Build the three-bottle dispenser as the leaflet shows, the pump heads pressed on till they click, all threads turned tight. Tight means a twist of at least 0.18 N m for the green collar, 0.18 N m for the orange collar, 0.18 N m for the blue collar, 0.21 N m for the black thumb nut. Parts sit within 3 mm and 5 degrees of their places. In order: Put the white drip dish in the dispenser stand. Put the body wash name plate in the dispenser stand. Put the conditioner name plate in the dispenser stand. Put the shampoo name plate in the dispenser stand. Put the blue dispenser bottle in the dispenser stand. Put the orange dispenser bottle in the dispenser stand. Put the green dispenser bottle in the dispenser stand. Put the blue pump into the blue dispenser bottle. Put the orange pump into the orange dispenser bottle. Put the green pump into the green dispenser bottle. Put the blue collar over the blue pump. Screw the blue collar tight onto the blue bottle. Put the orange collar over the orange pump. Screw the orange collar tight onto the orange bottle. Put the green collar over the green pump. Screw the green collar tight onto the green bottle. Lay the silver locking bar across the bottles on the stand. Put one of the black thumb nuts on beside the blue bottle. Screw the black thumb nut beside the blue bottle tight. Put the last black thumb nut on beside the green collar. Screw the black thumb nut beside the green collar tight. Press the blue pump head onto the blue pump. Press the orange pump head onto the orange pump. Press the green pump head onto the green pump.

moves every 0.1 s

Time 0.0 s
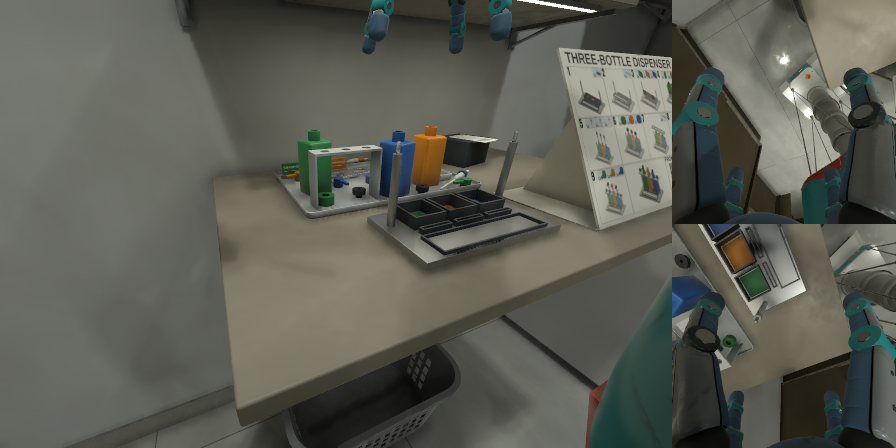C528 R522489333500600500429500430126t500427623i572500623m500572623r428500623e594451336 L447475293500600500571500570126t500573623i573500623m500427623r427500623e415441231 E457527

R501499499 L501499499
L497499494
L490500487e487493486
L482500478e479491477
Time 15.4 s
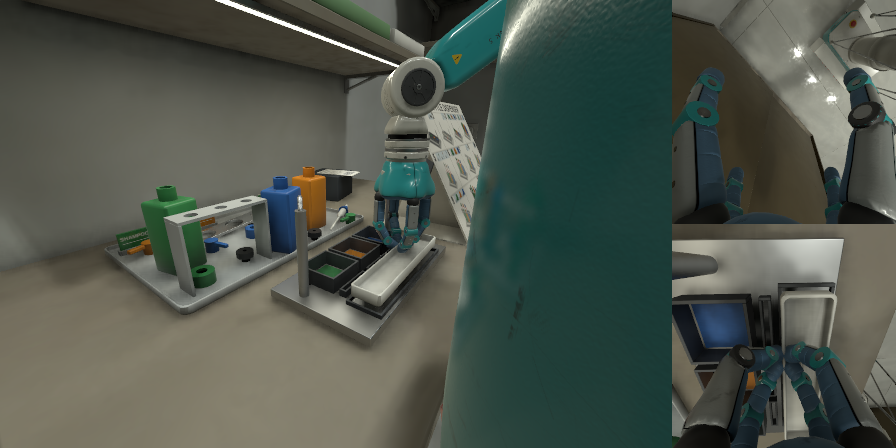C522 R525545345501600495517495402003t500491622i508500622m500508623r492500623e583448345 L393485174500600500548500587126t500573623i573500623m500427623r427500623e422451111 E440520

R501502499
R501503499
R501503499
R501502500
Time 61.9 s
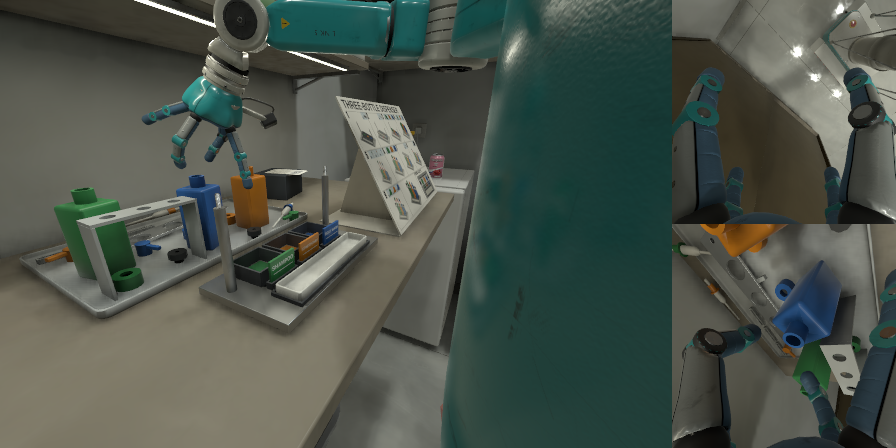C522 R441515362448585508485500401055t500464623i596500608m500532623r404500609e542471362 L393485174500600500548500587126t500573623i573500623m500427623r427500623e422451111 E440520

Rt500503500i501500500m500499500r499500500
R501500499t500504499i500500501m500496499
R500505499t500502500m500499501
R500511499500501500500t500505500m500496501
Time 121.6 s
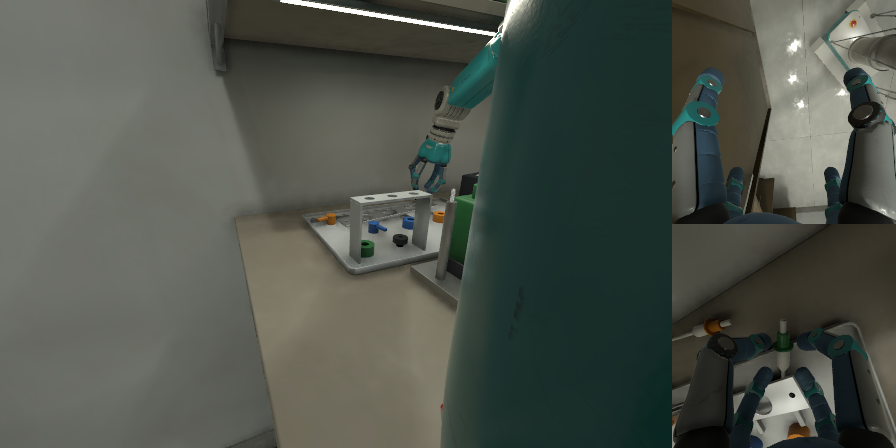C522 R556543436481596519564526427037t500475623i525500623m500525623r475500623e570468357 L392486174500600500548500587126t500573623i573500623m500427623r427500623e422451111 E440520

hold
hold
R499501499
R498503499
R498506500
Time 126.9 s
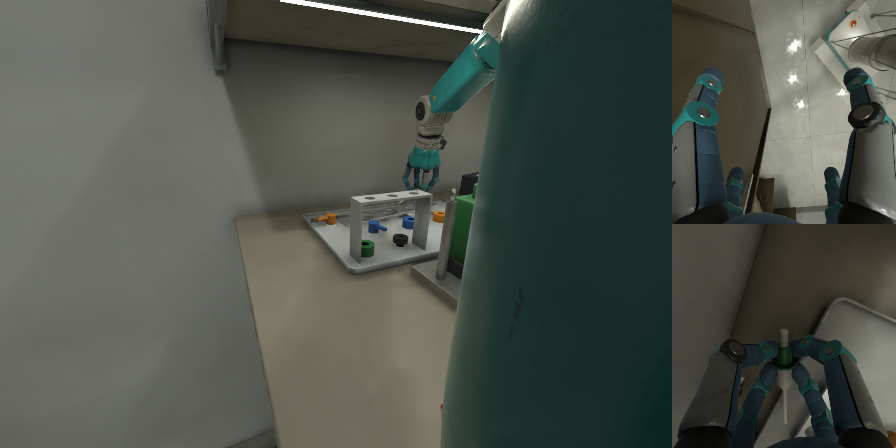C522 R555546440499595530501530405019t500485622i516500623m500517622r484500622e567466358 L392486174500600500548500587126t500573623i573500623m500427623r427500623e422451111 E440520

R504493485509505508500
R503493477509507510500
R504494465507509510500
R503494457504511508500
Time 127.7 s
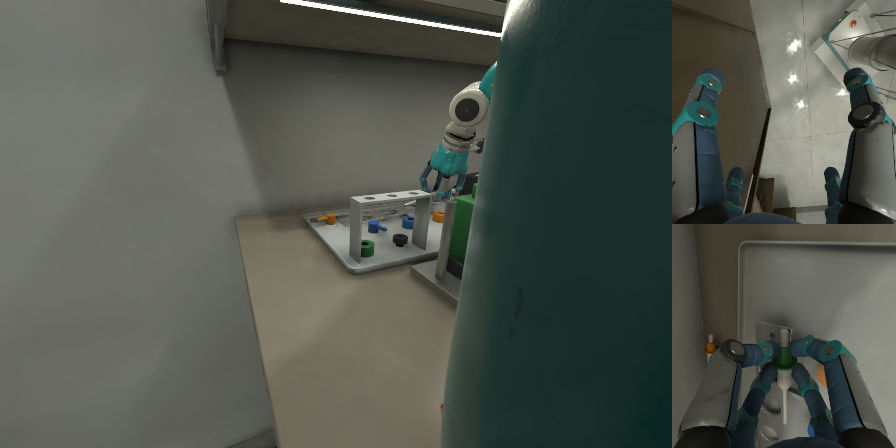C522 R558542410493591541470538412019t500485622i516500623m500517622r484500622e593449338 L392486174500600500548500587126t500573623i573500623m500427623r427500623e422451111 E440520

R503501452492511500500e515493481
R503503453492511499500
R503507459492511499500
R503509467493510499500
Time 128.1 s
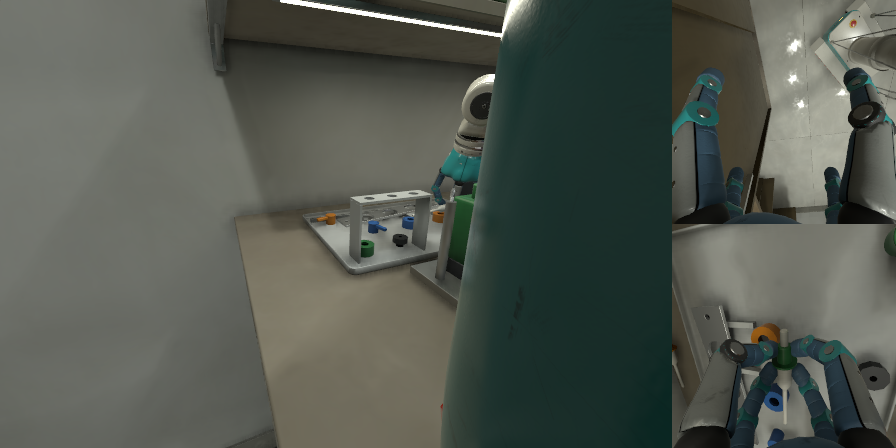C522 R560544390500595531456528415019t500485622i516500623m500517622r484500622e598446332 L392486174500600500548500587126t500573623i573500623m500427623r427500623e422451111 E440520

R502511481495506500500
R501511491497503500500t500508496m501486493
R500507497
hold
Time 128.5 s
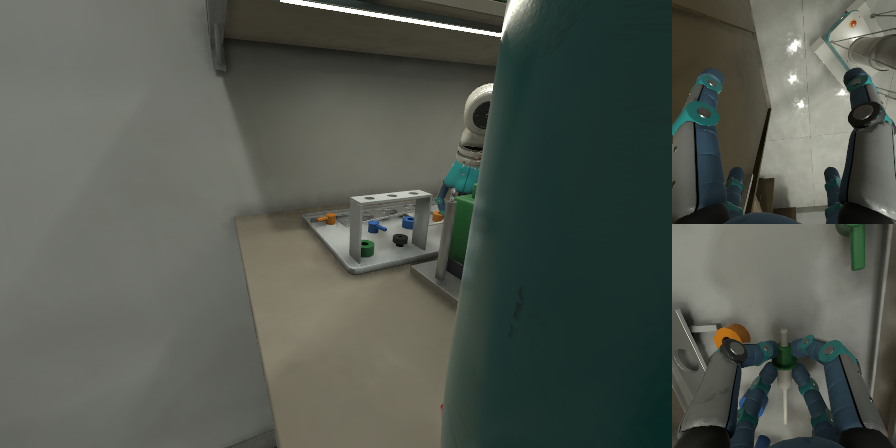C522 R561548384502596526451524416019t500485622i516500623m500517622r484500622e597446332 L392486174500600500548500587126t500573623i573500623m500427623r427500623e422451111 E440520

hold
hold
R500500500
R500502500500500502500
R500504500499500503500
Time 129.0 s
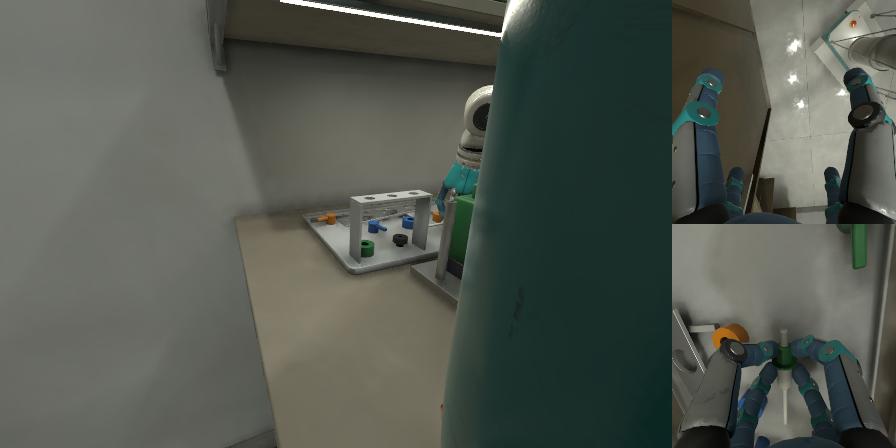C522 R561549384501596526451524416019t500485622i516500623m500517622r484500622e597446333 L392486174500600500548500587126t500573623i573500623m500427623r427500623e422451111 E440520

R501503499
R501502499
R500502500
R500502500
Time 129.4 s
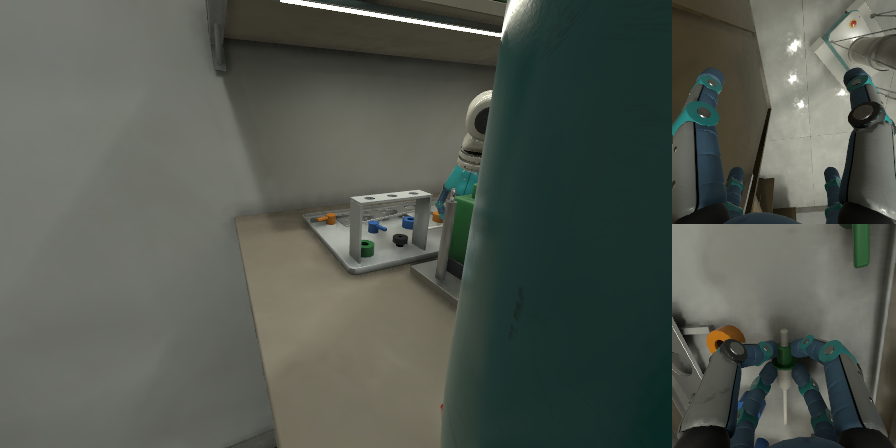C522 R561550384500597526450522416019t500485622i516500623m500517622r484500622e597446333 L392486174500600500548500587126t500573623i573500623m500427623r427500623e422451111 E440520

hold
hold
hold
hold
Re496495502
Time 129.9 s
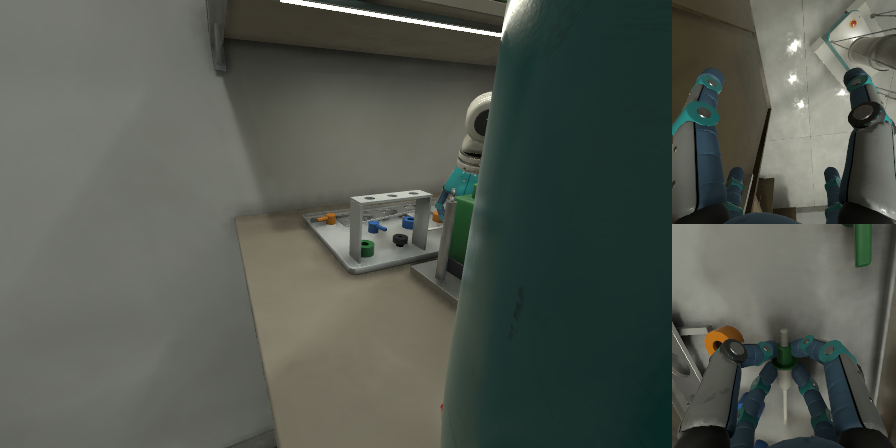C522 R561551384500597526450522416019t500485622i516500623m500517622r484500622e597446334 L392486174500600500548500587126t500573623i573500623m500427623r427500623e422451111 E440520

R500498500e492492504
Re490491505
R500498501501500500500e490492504
Re491493504
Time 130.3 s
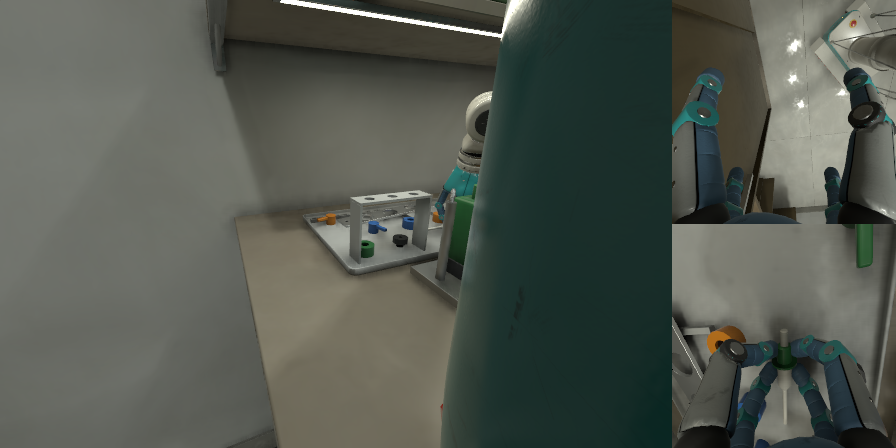C522 R561551384500597526450523416019t500485622i516500623m500517622r484500622e593443335 L392486174500600500548500587126t500573623i573500623m500427623r427500623e422451111 E440520

Re491494504
Re491494504
Re491495504
R499499500
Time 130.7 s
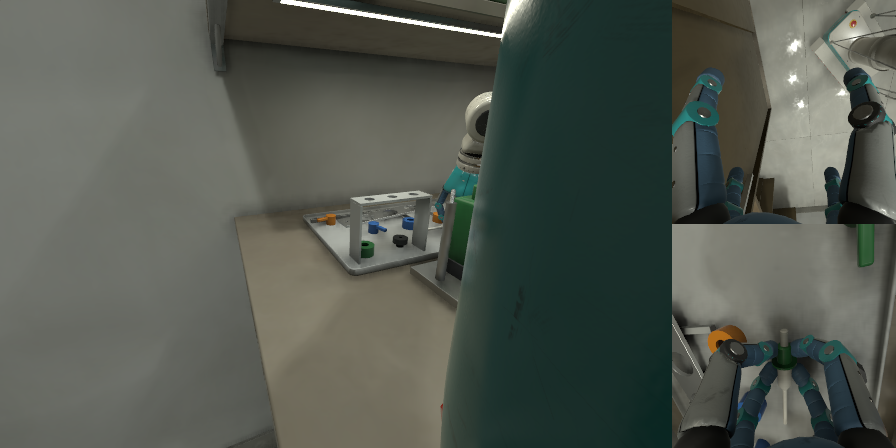C522 R561551384500597526450522416019t500485622i516500623m500517622r484500622e589440337 L392486174500600500548500587126t500573623i573500623m500427623r427500623e422452111 E440520

hold
hold
hold
Rt500504499i492500497m501492497r508500497
Rt500501500i499500500m500499500r501500500
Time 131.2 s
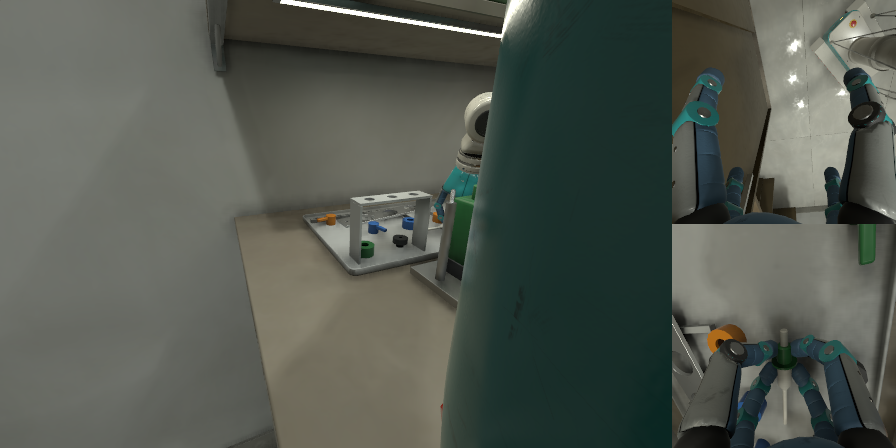C522 R561551384500597526450522416020t500484623i516500623m500518622r484500623e589440337 L392486174500600500548500587126t500573623i573500623m500427623r427500623e422451111 E440520

Rt500499500i501500500m500501500r499500500
Rt500498500i502500500m500502500r498500500
Rt500496499i503500499m500503499r497500499
Rt500492500i508500500m500507500r492500500
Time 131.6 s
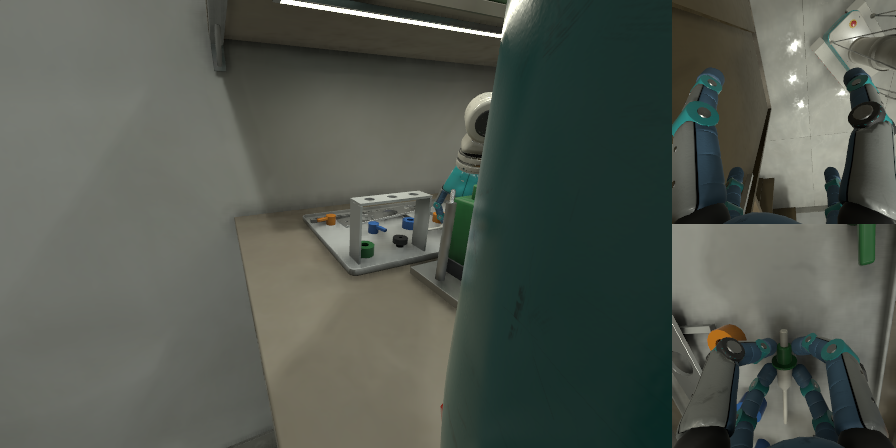C522 R561551384500597526450522416026t500481623i519500623m500520622r481500623e589440337 L392486174500600500548500587126t500573623i573500623m500427623r427500623e422451111 E440520

Rt500491500i509500500m500509500r491500500
Rt500494500i506500500m500506500r494500500
Rt500498500m500502500r497500500
hold
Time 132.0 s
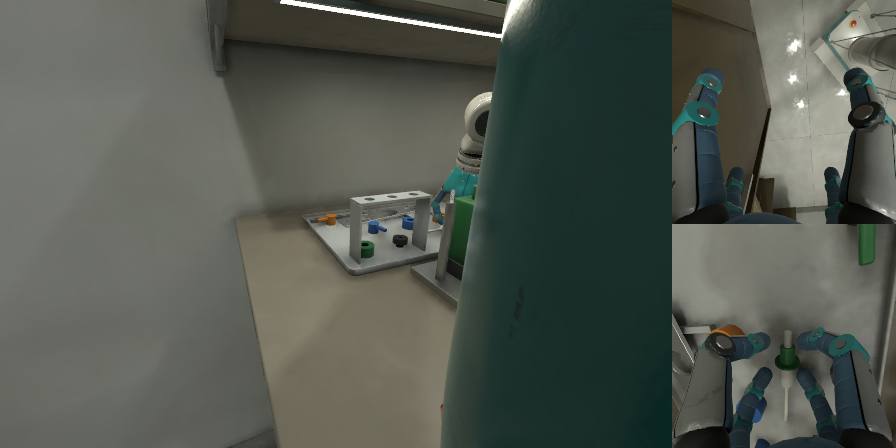C522 R561551384500597526450522416039t500474623i526500623m500527623r474500623e589440337 L392486174500600500548500587126t500573623i573500623m500427623r427500623e422451111 E440520

hold
hold
R501494500
R500486499
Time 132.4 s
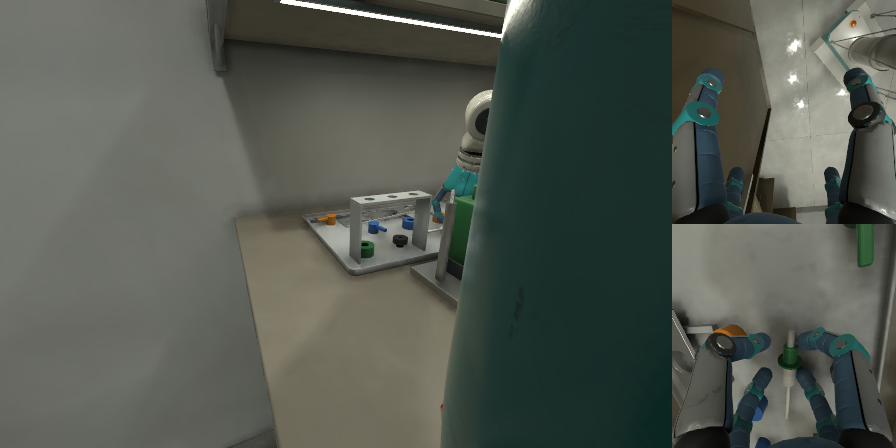C522 R561550384500597526450522417039t500474623i526500623m500526623r474500623e589440336 L392486174500600500548500587126t500573623i573500623m500427623r427500623e422451111 E440520

R498479504500499500500
R493477514502498501500
R487482526503497502500
R483491536503497503500
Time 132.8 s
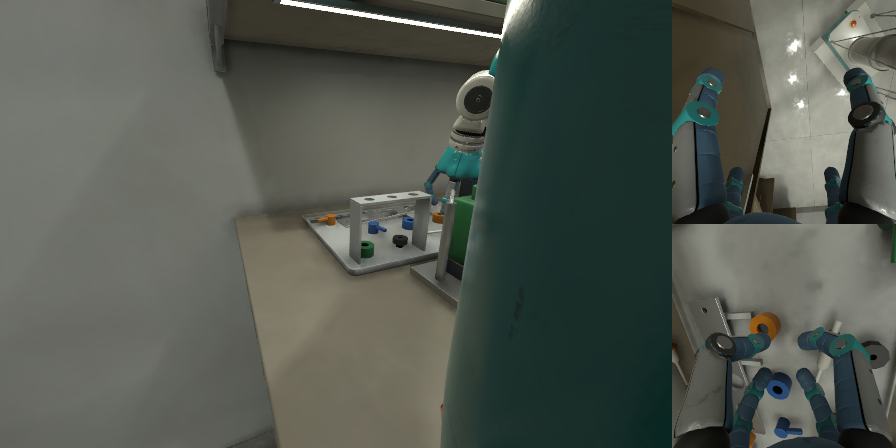C522 R557542392497596529452524416039t500474623i526500623m500526623r474500623e590438335 L392486174500600500548500587126t500573623i573500623m500427623r427500623e422452111 E440520

R480498541503497503500
R479501543504497503500
R479503543503497502500
R480503543503497502500
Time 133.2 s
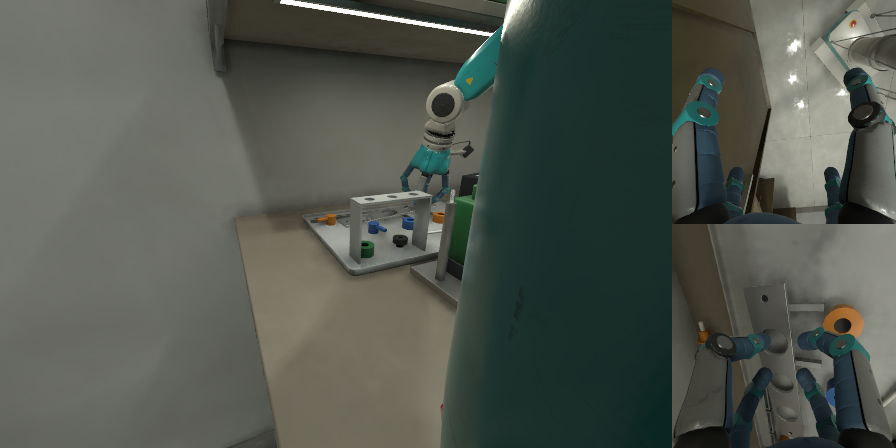C522 R547543410492594532455526414039t500474623i526500623m500526623r474500623e585447344 L392486174500600500548500587126t500573623i573500623m500427623r427500623e422451111 E440520

R480502543502497502500
R480501543501497502500
R481501541500497502500
R482500539500498501500
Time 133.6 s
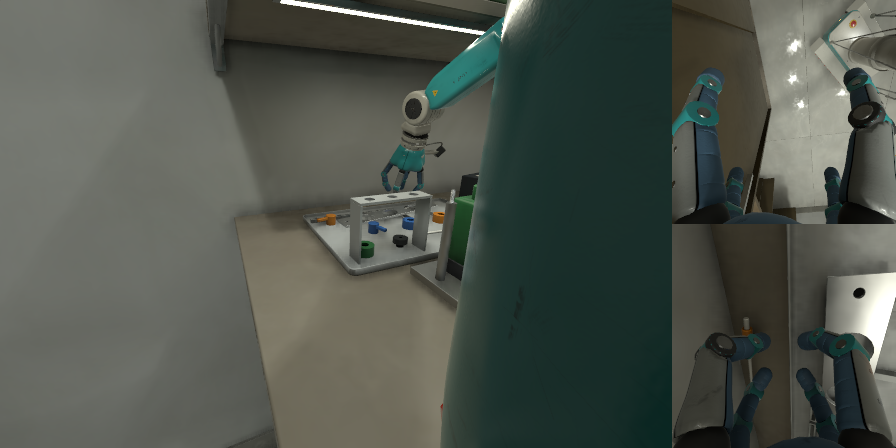C522 R537544429488594532458525413039t500474623i526500623m500526623r474500623e577460353 L392486174500600500548500587126t500573623i573500623m500427623r427500623e422451111 E440520

R485498533499499500500
R489497525498499500500
R494497516
hold
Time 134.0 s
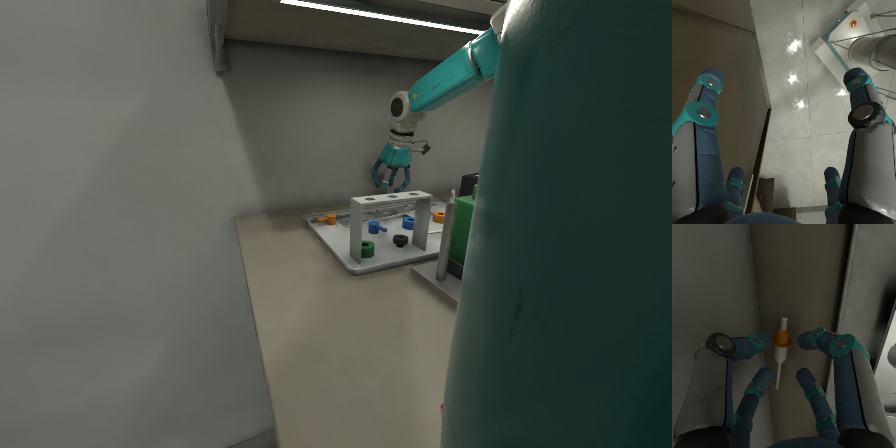C522 R533544438487594530460523411039t500474623i526500623m500526623r474500623e567470358 L392486174500600500548500587126t500573623i573500623m500427623r427500623e422451111 E440520

R501498501
hold
R500499500
R500500500
R499502500
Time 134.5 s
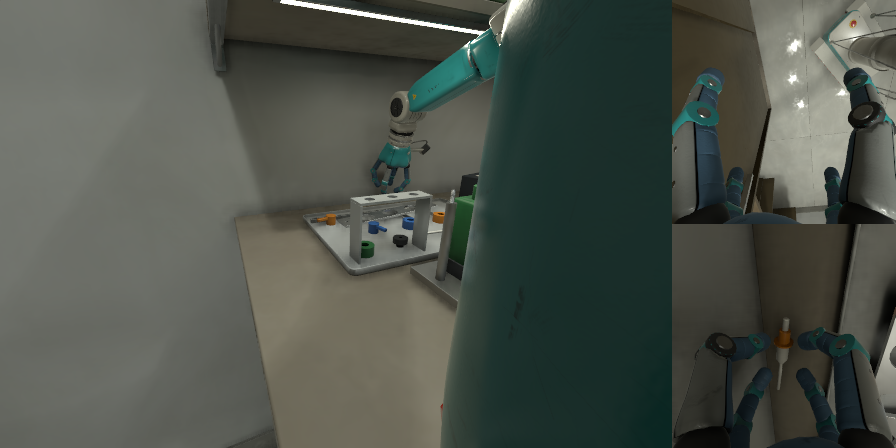C522 R533544438487594531460523412039t500474623i526500623m500526623r474500623e567470358 L392486174500600500548500587126t500573623i573500623m500427623r427500623e422451111 E440520

R499504501
R499505501
R500504501500500501500
R500504501
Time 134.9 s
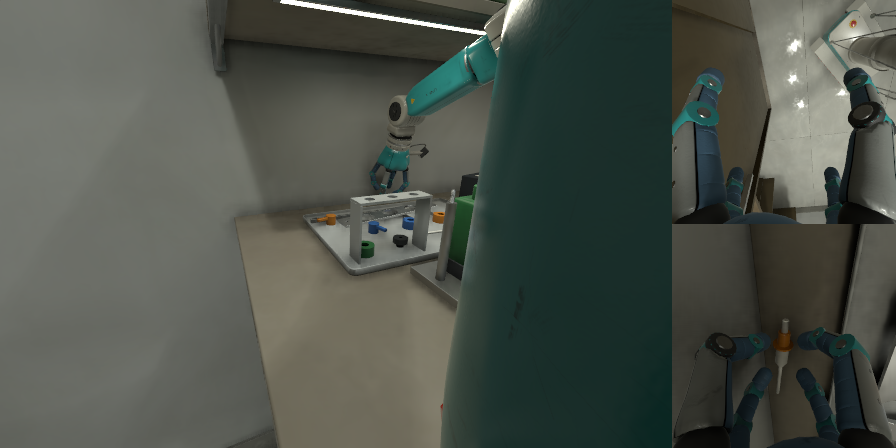C522 R532546439487594531459523412039t500474623i526500623m500526623r474500623e566472359 L392486174500600500548500587126t500573623i573500623m500427623r427500623e422451111 E440520

R500504502
R499504502
R499504502
R500504501
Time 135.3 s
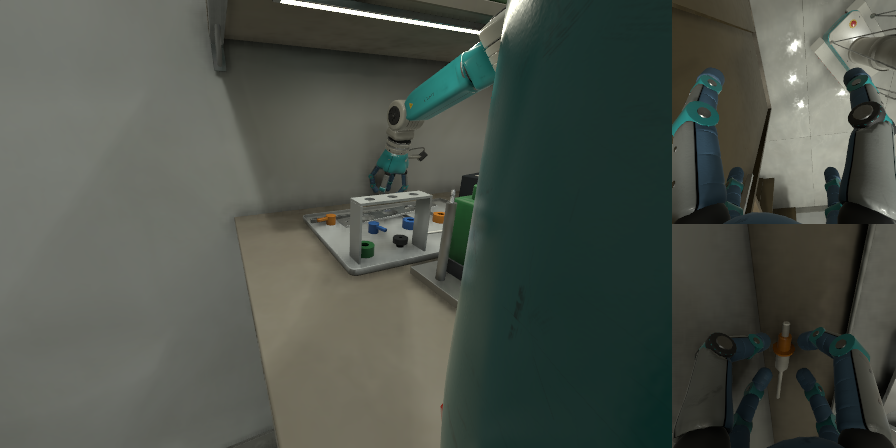C522 R531548439487594531459523412039t500474623i526500623m500526623r474500623e564474359 L392486174500600500548500587126t500573623i573500623m500427623r427500623e422451111 E440520

R500504501
R500504501
R500504502
R500504502
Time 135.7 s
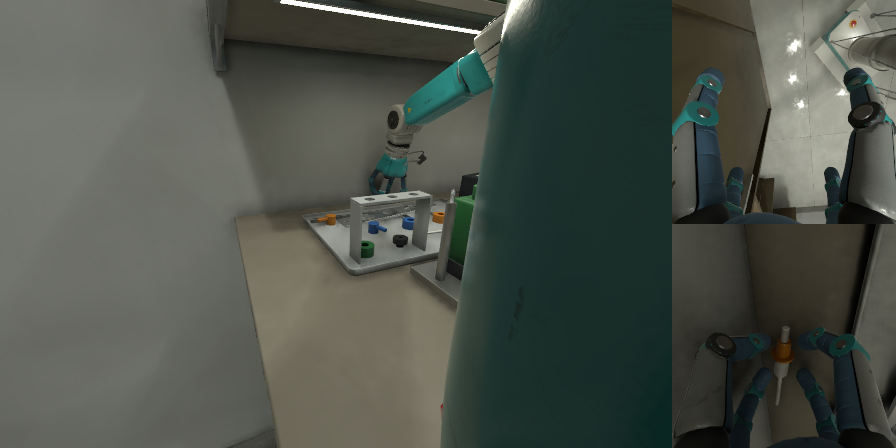C522 R531551440487594531459523412039t500474623i526500623m500526623r474500623e563476360 L392486174500600500548500587126t500573623i573500623m500427623r427500623e422451111 E440520

R499504501
R499504501
R500502501
R500499500m500500501
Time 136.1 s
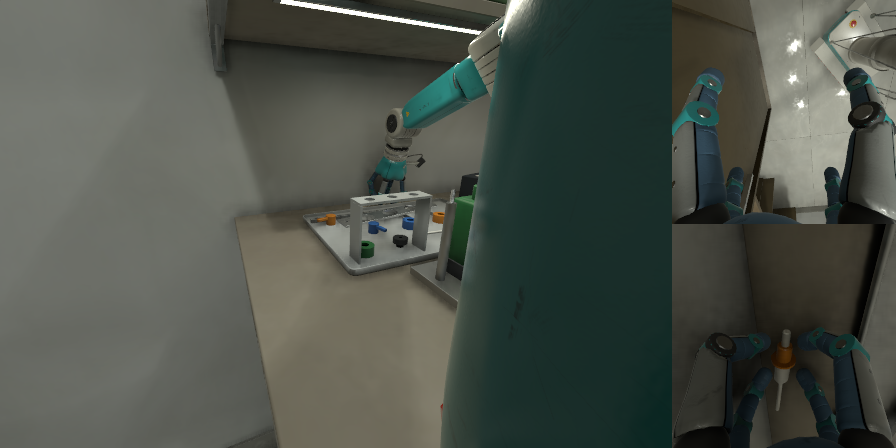C522 R531553441487594531459523412038t500474623i526500623m500526622r474500623e562478360 L392486174500600500548500587126t500573623i573500623m500427623r427500623e422452111 E440520

R501499499
Rm500500501
R501499500
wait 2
Rt500501500i499500500m500499500r501500500
Rt500504500i496500500m500495500r504500500
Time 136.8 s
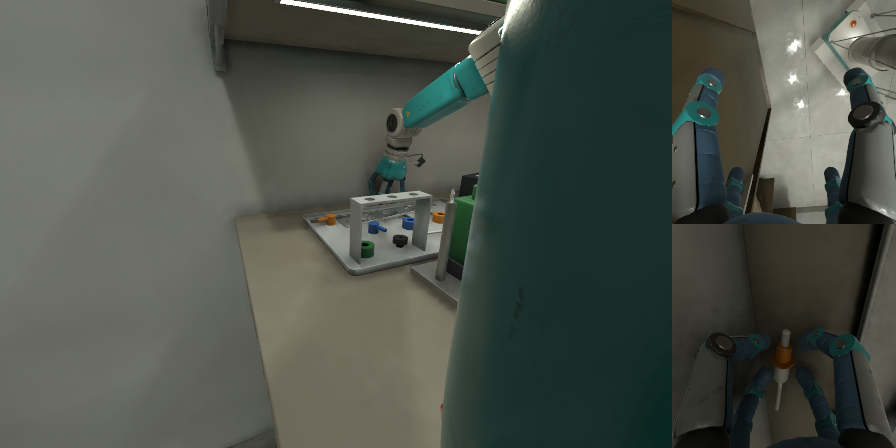C522 R531552441487594531459523412038t500474623i526500623m500525623r474500623e562477360 L392486174500600500548500587126t500573623i573500623m500427623r427500623e422451111 E440520

hold
Rt500504500i496500500m500495500r504500500
Rt500504500i496500500m500495500r504500500
Rt500504500i496500500m500495500r504500500
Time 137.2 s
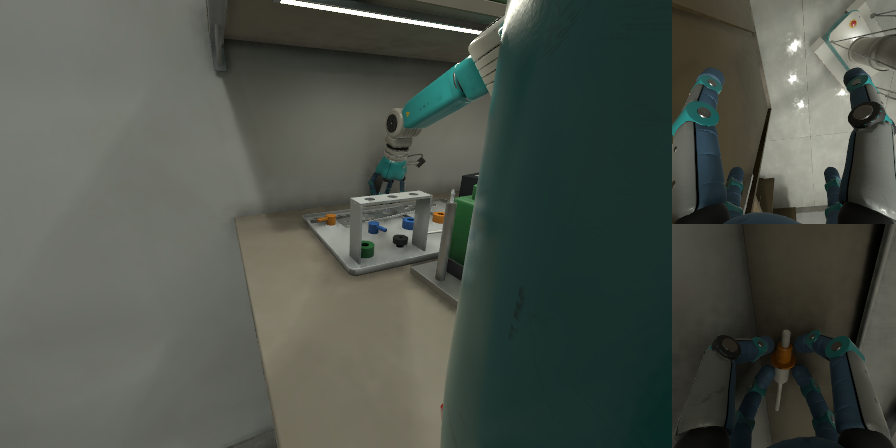C522 R531553441487594531459523412027t500479623i521500623m500520623r479500623e562477360 L392486174500600500548500587126t500573623i573500623m500427623r427500623e422451111 E440520

Rt500504500i496500500m500495500r504500500
Rt500504500i496500500m500495500r505500500
Rt500504500i496500500m500499500r499500500
Rt500499500i499500500m500498499r501500499
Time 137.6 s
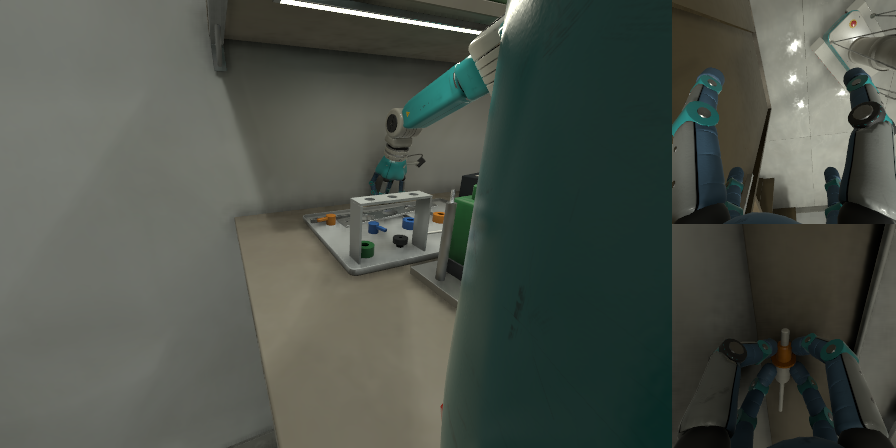C522 R531552441487594531459523412020t500483623i518500623m500517624r481500623e562477360 L392486174500600500548500587126t500573623i573500623m500427623r427500623e422451111 E440520

Rt500503498i494500497m500492496r507500497
Rt500507496i489500494m500487493r513500494
Rt500510495i486500493m500484492r516500493
Ri488500494m500486493
Rr514500494
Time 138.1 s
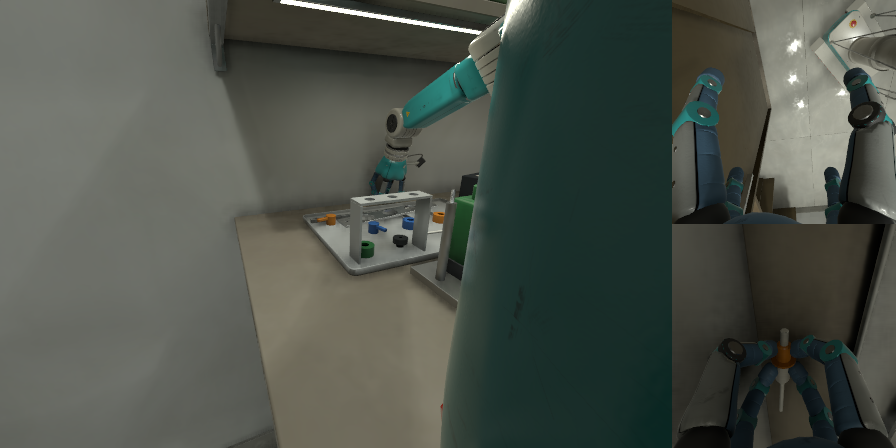C522 R531553441487594531459523412017t500484622i516500622m500514622r483500622e562477360 L392486174500600500548500587126t500573623i573500623m500427623r427500623e422451111 E440520

hold
hold
hold
R501493498
R502486496
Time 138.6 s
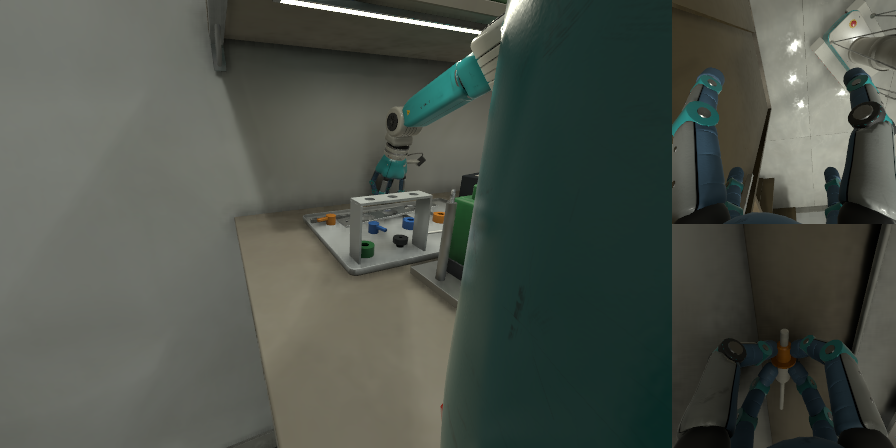C522 R531551440487594531459523412017t500484622i516500622m500515622r483500623e563477360 L392486174500600500548500587126t500573623i573500623m500427623r427500623e422451111 E440520

R502480491502500501500
R501479484505500502500
R498485474508500502500
R493492466510500503500
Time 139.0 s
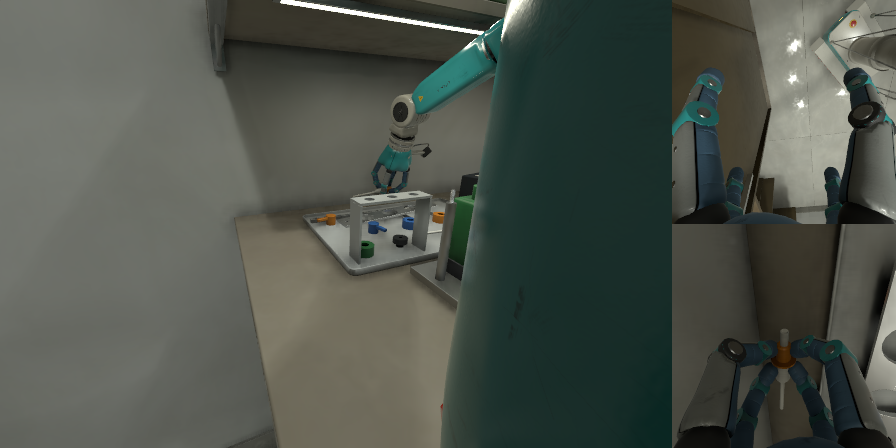C522 R531544432484591539458530414017t500484622i516500622m500515622r483500623e572465356 L392486174500600500548500587126t500573623i573500623m500427623r427500623e422452111 E440520

R488494460508500504500
R484491455505500504500
R481488455
R480486455
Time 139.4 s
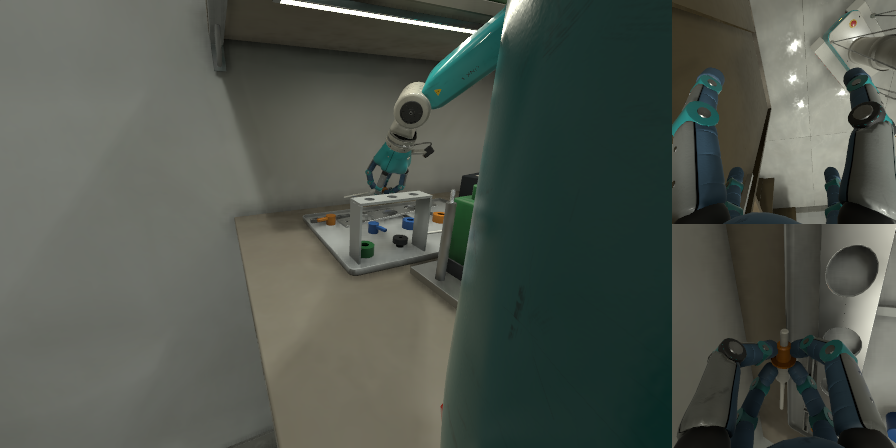C522 R524540413480587545457534416017t500484622i516500622m500515622r483500623e581454349 L392486174500600500548500587126t500573623i573500623m500427623r427500623e422452111 E440520

R480484456500500500500
R481482456
R481481456
R481481456
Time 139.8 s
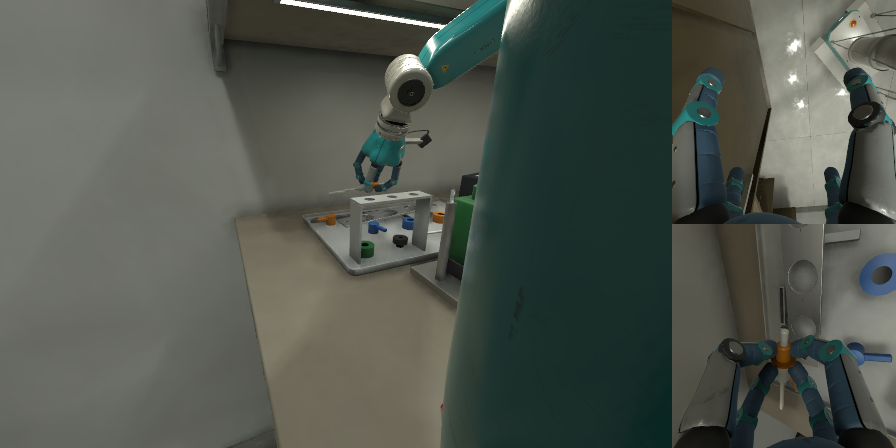C522 R516532394481587545457534416017t500484622i516500622m500515622r483500623e584448345 L392486174500600500548500587126t500573623i573500623m500427623r427500623e422452111 E440520

R481481456499500500500
R481480457
R480479457498500500500
R479478458496500499500
